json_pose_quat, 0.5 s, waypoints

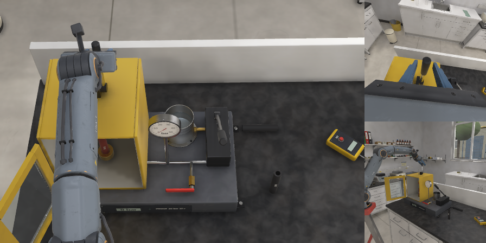R 579 649 1391, 53 53 -67, 71 -70 1, 52. Camera 104 -165 2469, 37 39 -84, 70 -71 -2
{"arm": {"position": [0.579, 0.649, 1.391], "rotation": [0.154, -0.842, -0.353, -0.377], "gripper": 0.052}}

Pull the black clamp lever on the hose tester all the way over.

{"arm": {"rotation": [0.155, -0.842, -0.353, -0.378], "gripper": 0.015}}
